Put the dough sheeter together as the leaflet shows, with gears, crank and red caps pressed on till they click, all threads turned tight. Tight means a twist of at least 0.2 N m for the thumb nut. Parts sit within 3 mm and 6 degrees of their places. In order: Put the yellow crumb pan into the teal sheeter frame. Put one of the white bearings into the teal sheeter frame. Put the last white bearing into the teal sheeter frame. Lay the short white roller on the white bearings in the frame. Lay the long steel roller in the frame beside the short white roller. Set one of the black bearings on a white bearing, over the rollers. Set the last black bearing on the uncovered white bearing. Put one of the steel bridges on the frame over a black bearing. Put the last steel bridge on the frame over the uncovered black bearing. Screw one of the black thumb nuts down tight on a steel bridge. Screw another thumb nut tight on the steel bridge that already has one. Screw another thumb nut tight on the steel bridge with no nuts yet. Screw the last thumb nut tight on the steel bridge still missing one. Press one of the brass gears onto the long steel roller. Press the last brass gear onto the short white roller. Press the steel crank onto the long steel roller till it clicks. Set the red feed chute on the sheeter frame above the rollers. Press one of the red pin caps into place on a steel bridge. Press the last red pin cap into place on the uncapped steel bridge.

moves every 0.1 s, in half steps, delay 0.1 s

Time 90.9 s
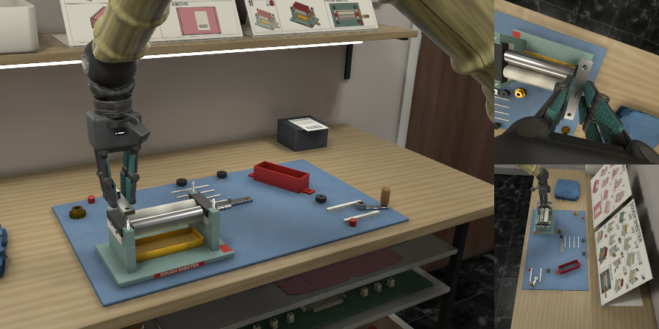C521 R447600470500600499413499451020e506471391

hold
hold
hold
hold
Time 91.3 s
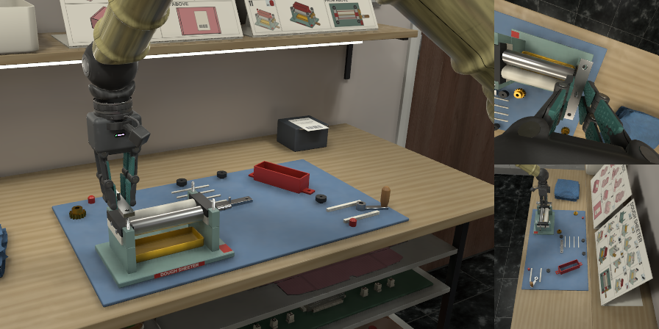C521 R447600470500600499413499451020e505472392

R500498500
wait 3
R502502500
R502504500502498500500
R500506500
